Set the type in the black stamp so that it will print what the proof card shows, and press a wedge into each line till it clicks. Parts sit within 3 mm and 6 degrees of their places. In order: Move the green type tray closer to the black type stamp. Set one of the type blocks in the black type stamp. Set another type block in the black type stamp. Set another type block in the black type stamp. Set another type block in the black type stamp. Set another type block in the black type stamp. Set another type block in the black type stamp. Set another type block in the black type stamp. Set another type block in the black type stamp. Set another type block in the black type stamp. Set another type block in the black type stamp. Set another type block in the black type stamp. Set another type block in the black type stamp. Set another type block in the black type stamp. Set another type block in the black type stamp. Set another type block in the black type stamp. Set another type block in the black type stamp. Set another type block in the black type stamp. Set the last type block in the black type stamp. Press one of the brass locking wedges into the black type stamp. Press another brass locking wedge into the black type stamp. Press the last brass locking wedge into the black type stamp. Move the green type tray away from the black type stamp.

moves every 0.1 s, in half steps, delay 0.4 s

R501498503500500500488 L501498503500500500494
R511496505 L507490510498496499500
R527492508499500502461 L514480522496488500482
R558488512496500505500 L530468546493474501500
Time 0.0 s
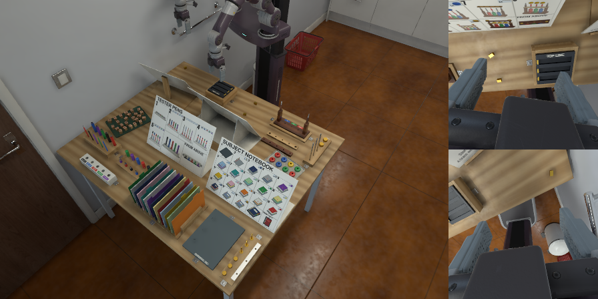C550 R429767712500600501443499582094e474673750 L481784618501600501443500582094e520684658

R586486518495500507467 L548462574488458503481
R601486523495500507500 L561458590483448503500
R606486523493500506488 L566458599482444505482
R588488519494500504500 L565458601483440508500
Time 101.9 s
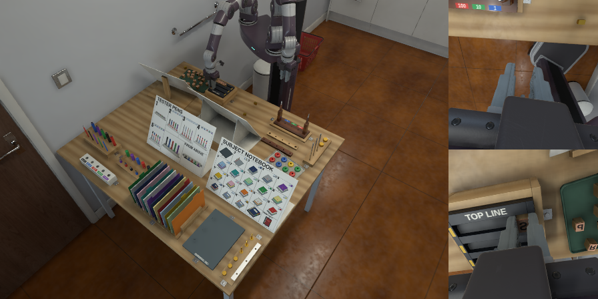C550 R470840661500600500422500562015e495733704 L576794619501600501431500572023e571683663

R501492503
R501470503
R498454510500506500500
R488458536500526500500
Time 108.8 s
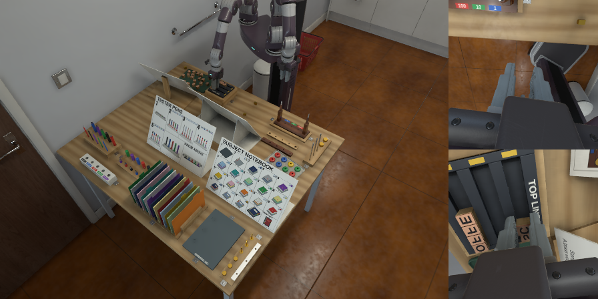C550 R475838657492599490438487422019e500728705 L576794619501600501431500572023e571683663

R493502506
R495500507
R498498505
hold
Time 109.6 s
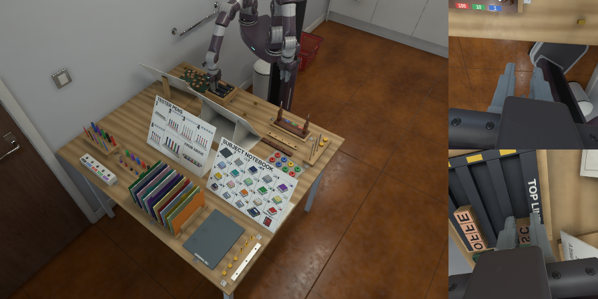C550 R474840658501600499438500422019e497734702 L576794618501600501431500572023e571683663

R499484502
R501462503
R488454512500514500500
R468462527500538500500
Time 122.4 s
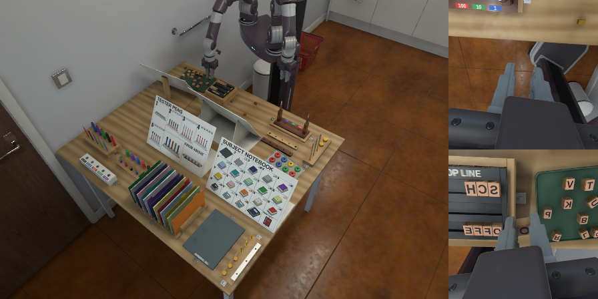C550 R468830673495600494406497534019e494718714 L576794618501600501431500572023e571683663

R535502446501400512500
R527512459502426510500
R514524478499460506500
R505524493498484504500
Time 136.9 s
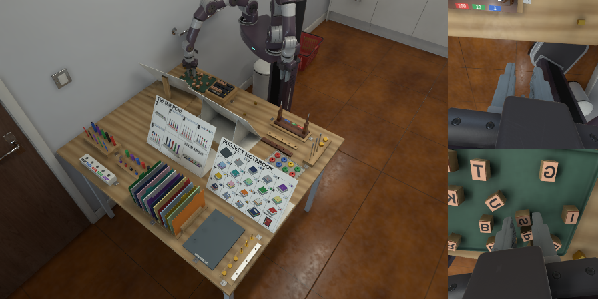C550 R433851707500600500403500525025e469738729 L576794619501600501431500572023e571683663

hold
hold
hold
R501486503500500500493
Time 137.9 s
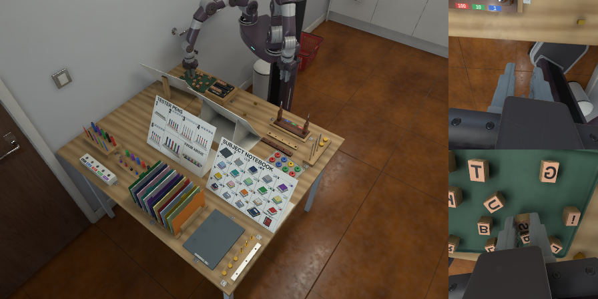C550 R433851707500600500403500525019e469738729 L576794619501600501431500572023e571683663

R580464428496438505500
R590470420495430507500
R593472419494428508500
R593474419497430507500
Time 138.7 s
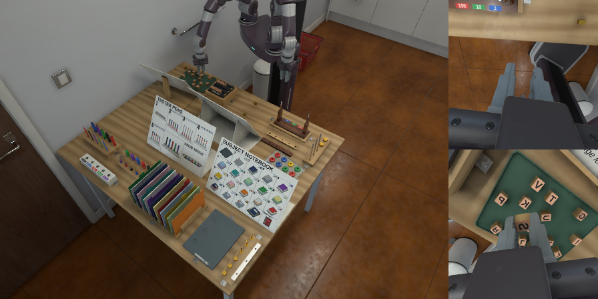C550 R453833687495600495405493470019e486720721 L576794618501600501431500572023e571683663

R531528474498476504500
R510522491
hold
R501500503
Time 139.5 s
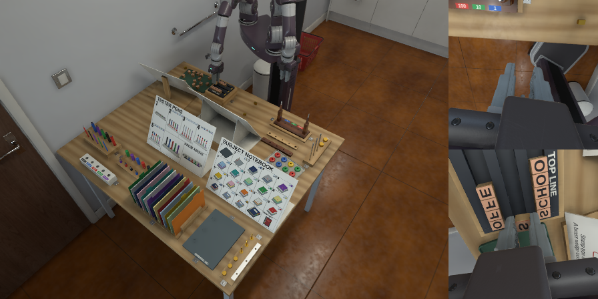C550 R475834667491599489438486423019e500721710 L576793619501600501431500572023e571683663

R498510505
R498510505
R498510504
R500508504
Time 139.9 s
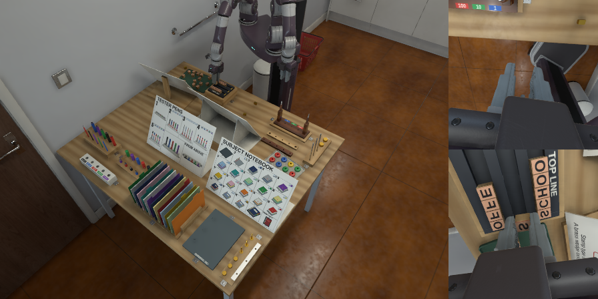C550 R475835667491599489438486423019e500721710 L576794619501600501431500572023e571683663

R502504505
R504502506501500498500
R504504506507500494500
R501506503510498491500
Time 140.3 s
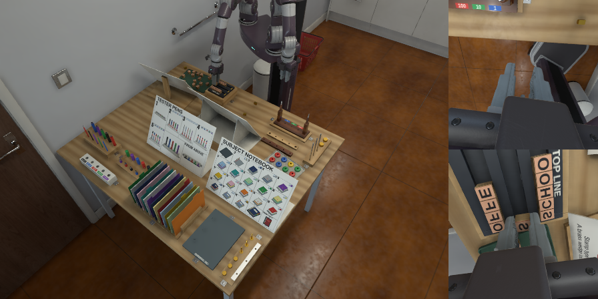C550 R475837668491599489438486423019e499723709 L576794619501600501431500572023e571683663

R499508502513500490500
R499508502513500490500
R497504503510500491500
R496502505
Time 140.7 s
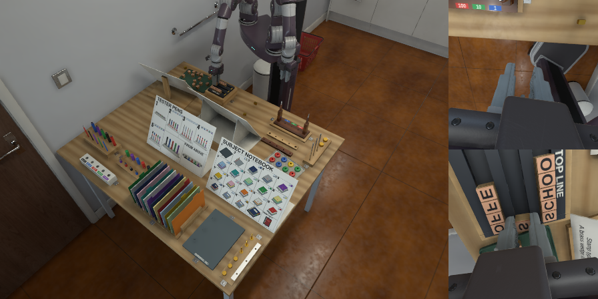C550 R475838668493599490438488423019e499724709 L576794619501600501431500572023e571683663

R495500507
R495500507
hold
hold
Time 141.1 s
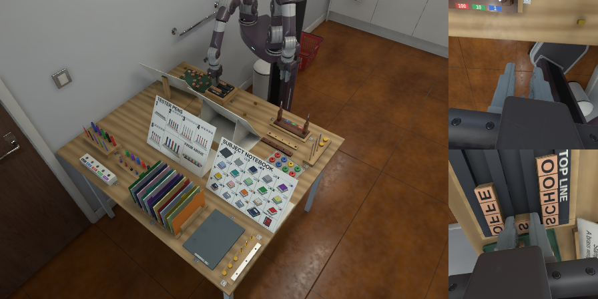C550 R475839668500600500438500422019e497728707 L576794618501600501431500572023e571683663

R498498504500500500500
hold
hold
hold
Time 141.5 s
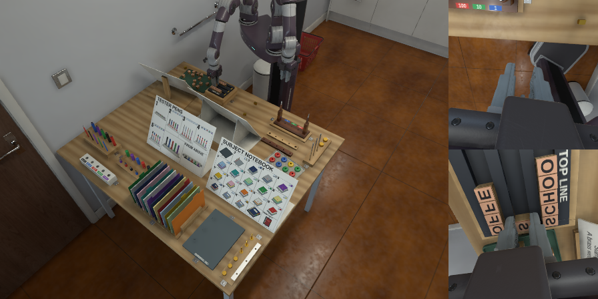C550 R475840668501600499438500422019e496728707 L576794618501600501431500572023e571683663

R498500504499500502510
R498498504499500502506
hold
hold
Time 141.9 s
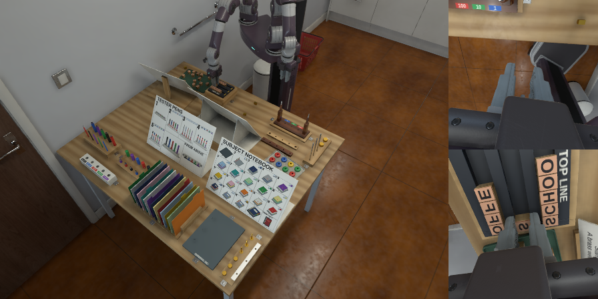C550 R475840668501600499438500422019e496728707 L576794619501600501431500572023e571683663

R501490503502500501500
R498470504
R489456510502506501500
R469462526500518500500
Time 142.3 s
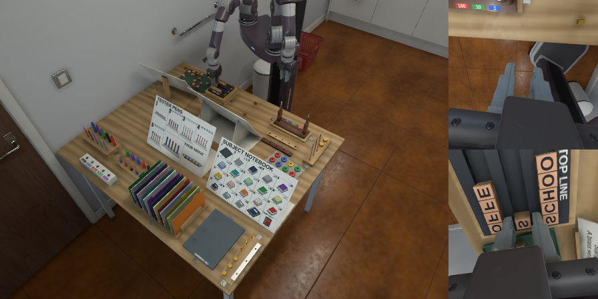C550 R474840668501600499438500422025e496728707 L576793619501600501431500572023e571683663

R446482542500534500500
R425506556500548500500
R412520566500556500500
R408528571500558500500
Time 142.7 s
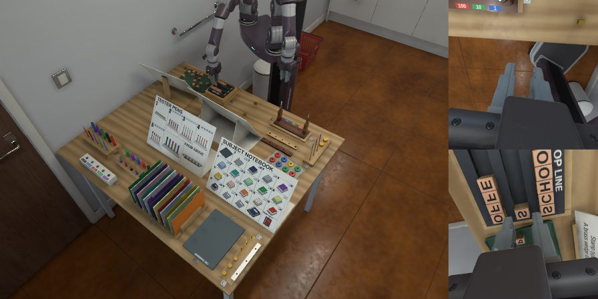C550 R473834669500600500435500424025e497724708 L576794618501600501431500572023e571683663

R408530571502558501500
R411530568502558501500
R427528557499550502500
R450528539499532502500
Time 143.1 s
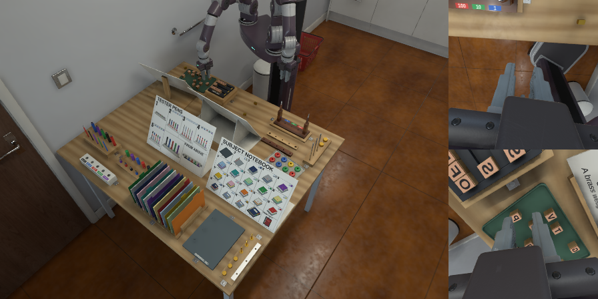C550 R459834679501600500416500446025e488724715 L576794619501600501431500572023e571683663

R476524520501516503500
R492514508
hold
hold
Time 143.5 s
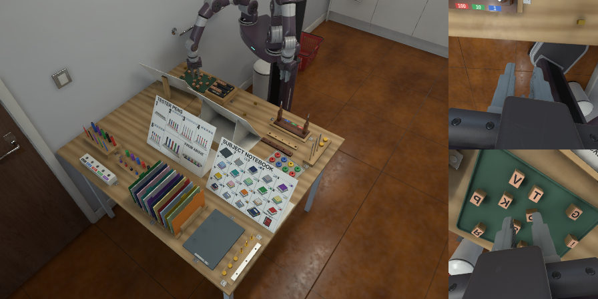C550 R440842693501600499401501486025e476731722 L576794619501600501431500572023e571683663

hold
R501514503
R499528502
R499534502
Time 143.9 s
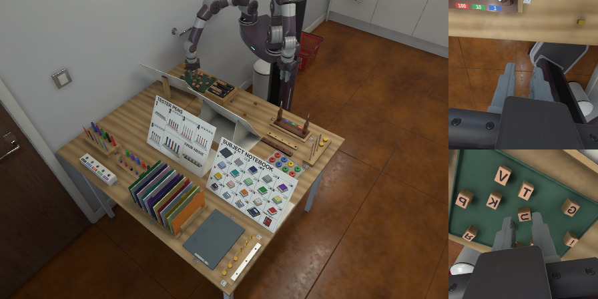C550 R438844695500600500401500490025e474734723 L576794618501600501431500572023e571683663

R499532502
R501526503
R501520503
hold
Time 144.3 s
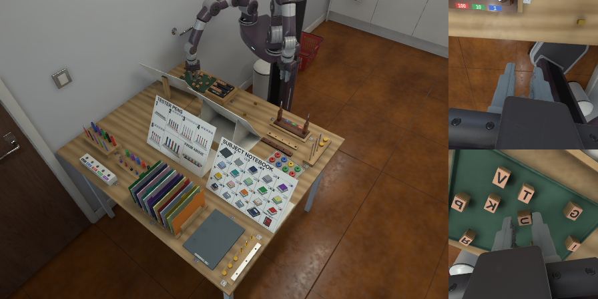C550 R438848695500600500401500490025e474736722 L576794619501600501431500572023e571683663

R502502501500500500488
hold
hold
R499498502
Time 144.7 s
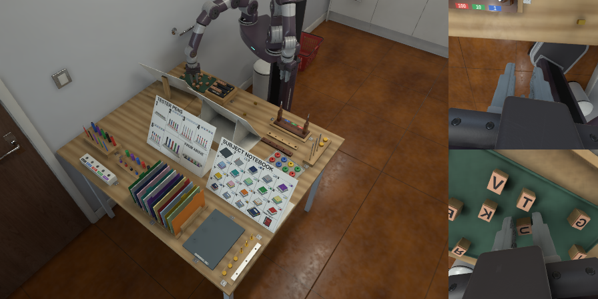C550 R438853695500600500401500490025e472741721 L576794619501600501431500572023e571683663

R499496502497500501493
R501484503497500501504
R501470503500500500500
R501456503
R504446502
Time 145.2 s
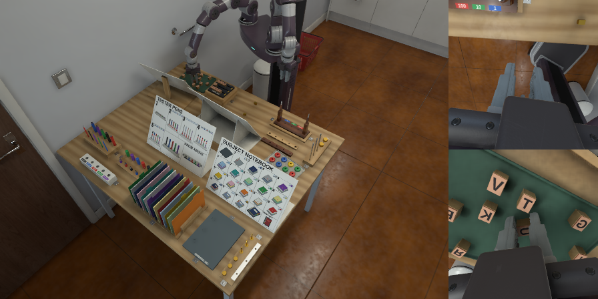C550 R438854695500600500401500490019e472742721 L576794619501600501431500572023e571683663

R516440494500494500500
R530440481497484501500
R557448460497468503500
R580458443496456505500
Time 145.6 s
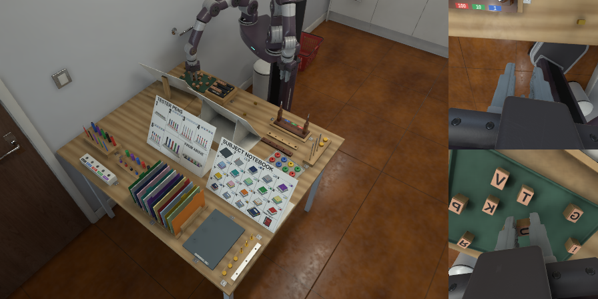C550 R438847695500600500401500490019e473737722 L576794619501600501431500572023e571683663

R591464438495450507500
R595468435495450507500
R595476433495450507500
R595484435495450507500
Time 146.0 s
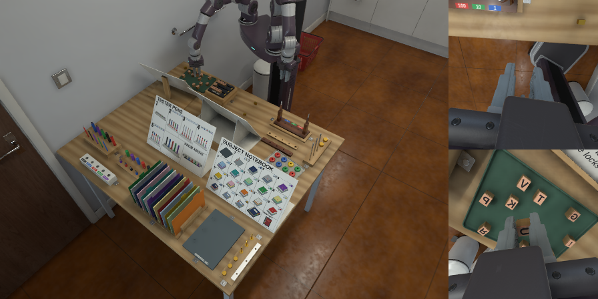C550 R446836688498600498403497474019e479726721 L576793619501600501431500572023e571683663

R592494436495450507500
R582504442497456507500
R556518462498470505500
R528526482497486503500
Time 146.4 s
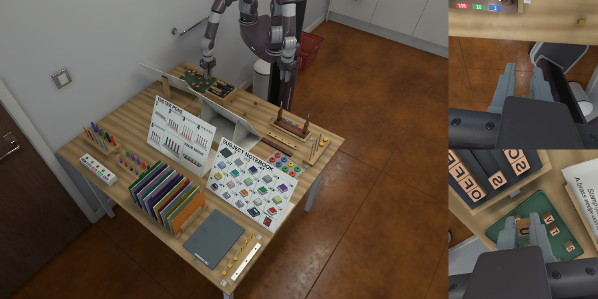C550 R466830674494600493419491442019e493719715 L576794618501600501431500572023e571683663

R509522495
hold
hold
hold
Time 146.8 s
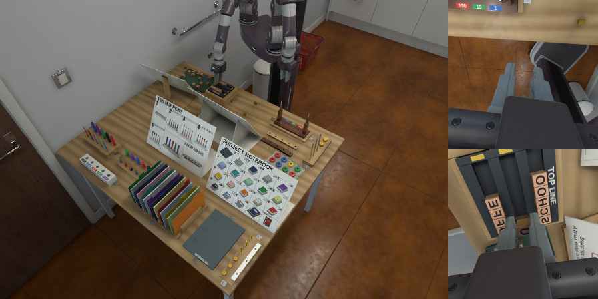C550 R480832664491599490438487423019e503719709 L576794618501600501431500572023e571683663

hold
R500502500
R499508502
R501510503
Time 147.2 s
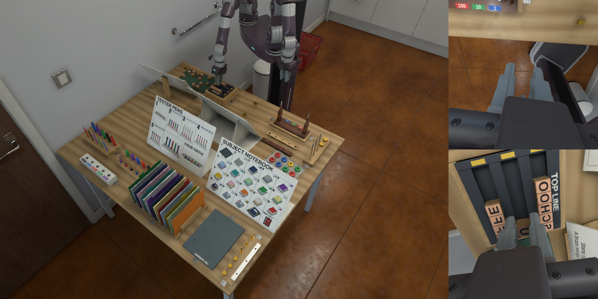C550 R480834664491599489438486423019e503721708 L576793619501600501431500572023e571683663

R501512503500498500500
R502510501
R501508503500500500500
R502504505
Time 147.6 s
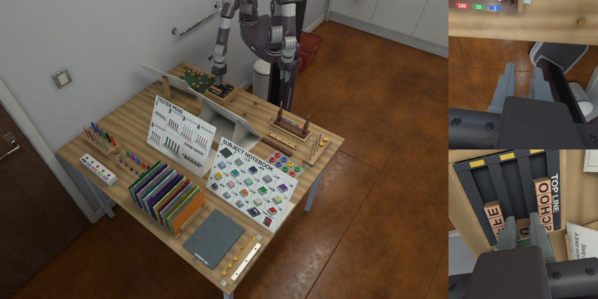C550 R480835664491599489438486423019e503722708 L576794619501600501431500572023e571683663

R504502506501500498500
R503502503507500494500
R501504503510500491500
R500506500513500490500
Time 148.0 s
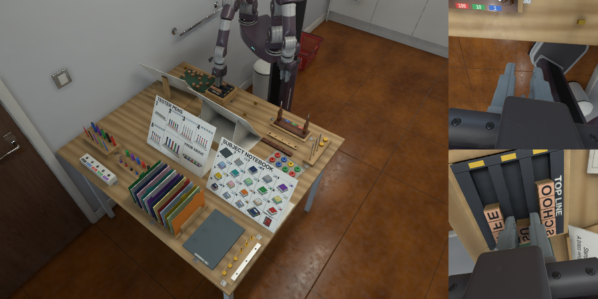C550 R480838664491599489438486422019e503724707 L576794618501600501431500572023e571683663

R500506500514500489500
R497504503
R492502508502500496500
R491500509
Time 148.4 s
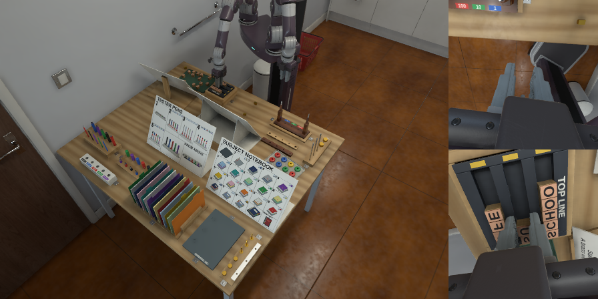C550 R480839664496600494438493422019e502725706 L576794618501600501431500572023e571683663

R495498507500500500500
hold
hold
hold
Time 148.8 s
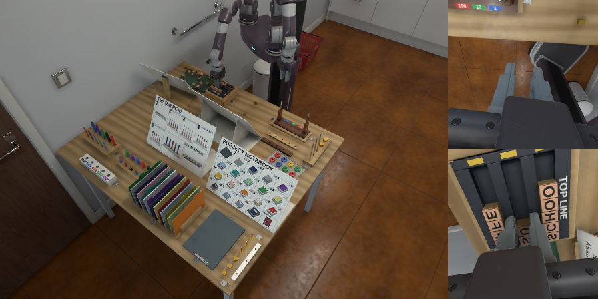C550 R479840664500600500438500422019e500729704 L576794618501600501431500572023e571683663

R499498502500500500500
hold
hold
hold
R501498503500500500500
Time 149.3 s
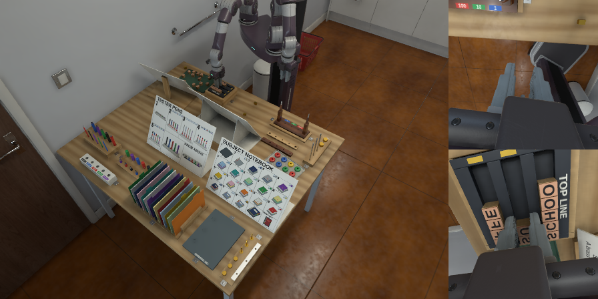C550 R479840664501600499438500422019e499729705 L576794618501600501431500572023e571683663

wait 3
R499498502500500500510
R499498502500500500506
hold
hold
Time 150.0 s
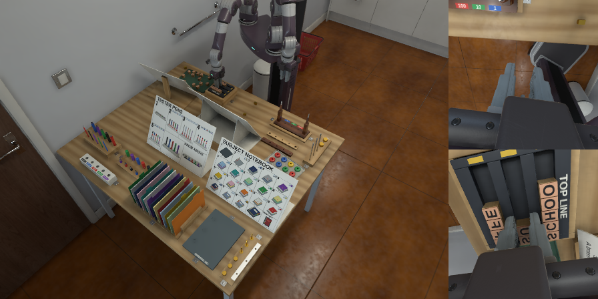C550 R479840664501600500438500422019e499729705 L576794619501600501431500572023e571683663

hold
R501482503499500502500
R499460506501500503500
R487454518501508503500
R469466536500518500500
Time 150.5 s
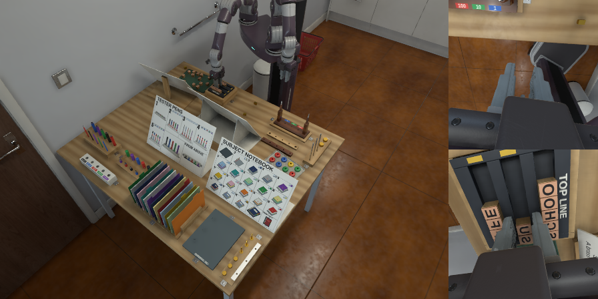C550 R479840664501600500438501422025e499729705 L576794619501600501431500572023e571683663

R449484561500532500500
R433502577500542500500
R425514585500546500500
R422518588502548501500
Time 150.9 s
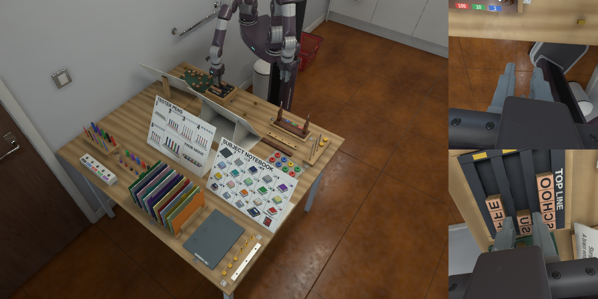C550 R478834665500600500436500423025e500724707 L576794618501600501431500572023e571683663

R424520589503548499500
R424520587502548501500
R424520589502548501500
R423522590502548501500
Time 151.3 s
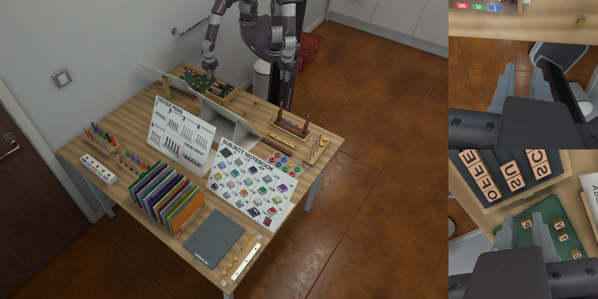C550 R466833679500600499418500443025e492721715 L576794619501600501431500572023e571683663

R424522587499546502500
R429520582499544502500
R446520562501534503500
R467522540502522501500
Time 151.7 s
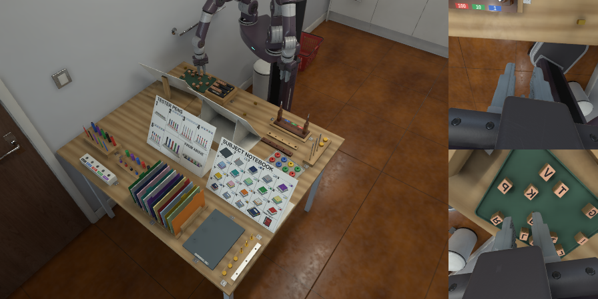C550 R450837697501600500403501474025e480723724 L576794618501600501431500572023e571683663

R485516520502510501500
R495506507
hold
R502498501499500502500
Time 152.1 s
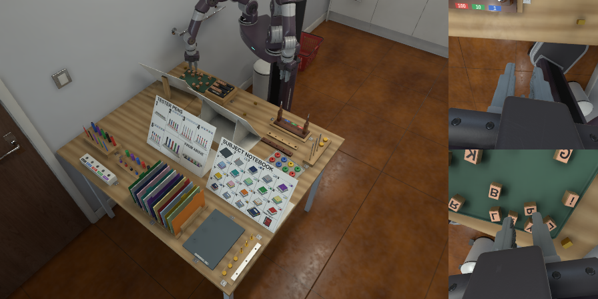C550 R437841712501600499400501502025e471728733 L576793619501600501431500572023e571683663

hold
hold
R501514503
R501528503
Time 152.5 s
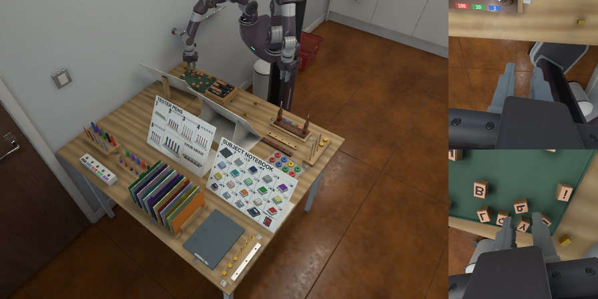C550 R434844715501600500400501508025e469730734 L576794619501600501431500572023e571683663

R503534503
R501532503
R502526501
R504520502
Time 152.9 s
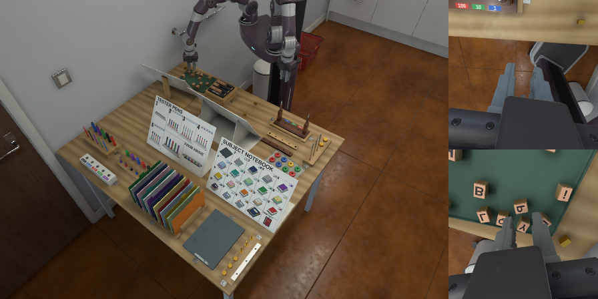C550 R434844715500600500400500508025e469731734 L576793619501600501431500572023e571683663

R502510501
R501502503500500500488
hold
hold
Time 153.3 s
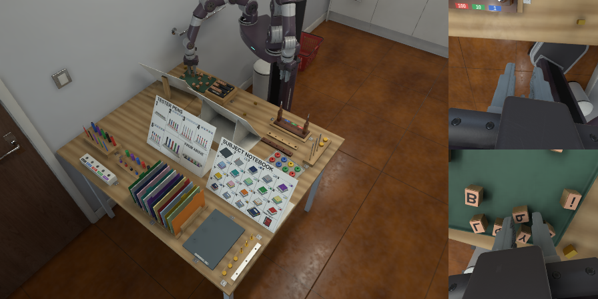C550 R434852715500600500400500508025e468736733 L576793619501600501431500572023e571683663

hold
hold
R502486501500500500493
R502470501500500500504
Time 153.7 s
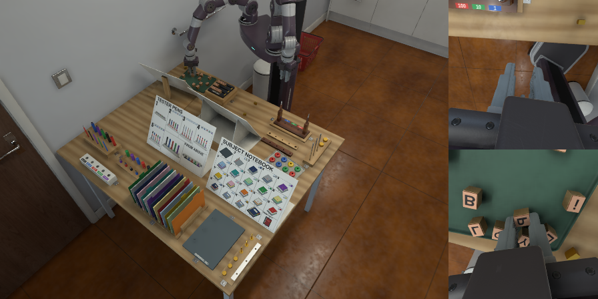C550 R434854715500600500400500508019e467737733 L576793619501600501431500572023e571683663

R501454503
R504446500500504500500
R518442484499522502500
R536446463497544501500
R559456436496570500500
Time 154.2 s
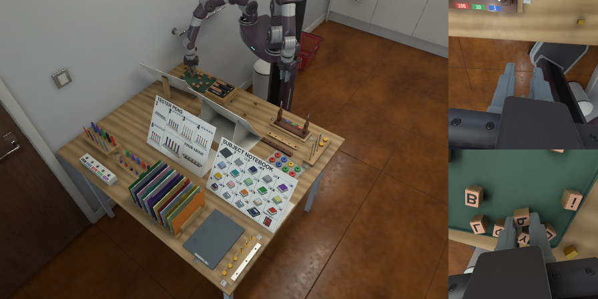C550 R434851715500600500400500508019e468735733 L576794619501600501431500572023e571683663

R578466417494594499500
R589470408492604499500
R590472406490608498500
R590474406488608497500
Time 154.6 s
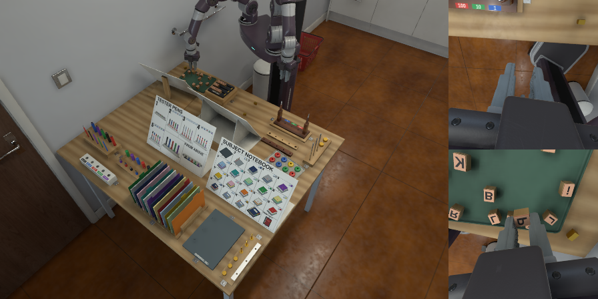C550 R436841713499600500402499519019e473725733 L576793619501600501431500572023e571683663

R590476406486608496500
R590482406487608494500
R590488406485608494500
R589496408485604494500
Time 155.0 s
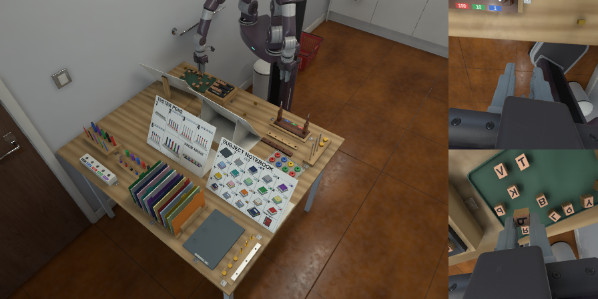C550 R454833693496600497442500581019e485719723 L576794618501600501431500572023e571683663

R581502416485594494500
R556518442490566493500
R530530472493534495500
R511524490496514498500
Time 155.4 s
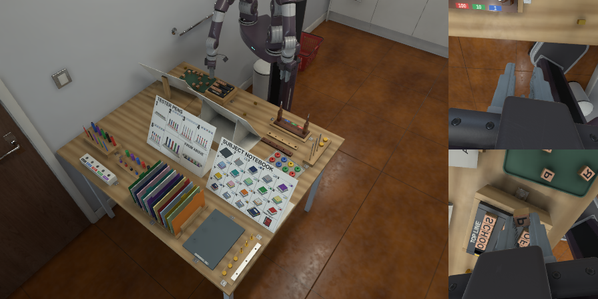C550 R472830674493599493516509598019e498717714 L576794619501600501431500572023e571683663

hold
hold
R501498503
hold
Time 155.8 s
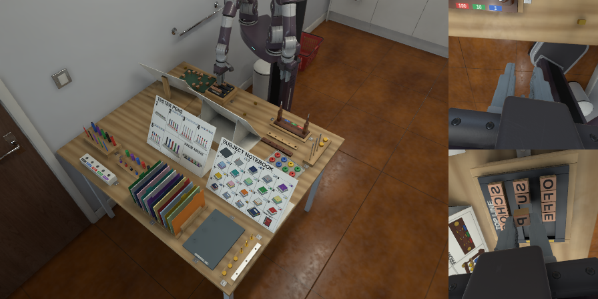C550 R483833661492599490560513579019e505721707 L576794618501600501431500572023e571683663

R501504503
R501508503
R501510503
R501510503
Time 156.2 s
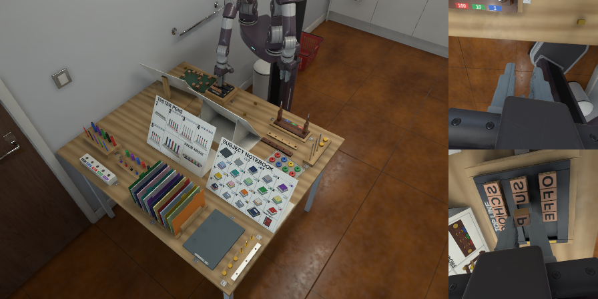C550 R484834661491599489561514578019e506722706 L576793619501600501431500572023e571683663

R501510503
R501508503
R503504503
R504502506
